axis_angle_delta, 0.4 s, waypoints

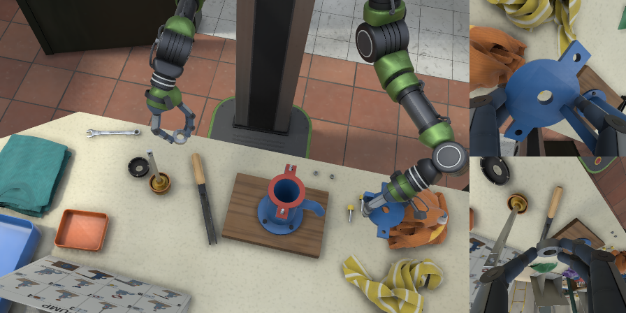R 460 -186 221, 35 32 -88, -67 74 0, 30, tips 0 -23 144, 12 26 147, -12 22 146. L 551 370 161, 12 -17 -98, 48 -85 20, 66, tips 0 43 143, 12 -41 145, -12 -39 145. Camera 1038 64 1277, -45 -8 -89, -18 98 1

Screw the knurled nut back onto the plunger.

right position: 0.5 -9.7 4.4; rotation: -0.68 0.01 -0.74 0.9; gripper: 1.5; thumb: 0.0 1.0 -0.3; index: 0.0 -1.5 -0.5; middle: 0.0 -0.4 -0.1
left position: 0.0 0.0 0.2; rotation: 0.70 -0.66 -0.27 0.1; gripper: 5.1; thumb: 0.0 -2.9 -0.6; index: 0.0 2.1 -0.2; middle: 0.0 1.4 -0.1
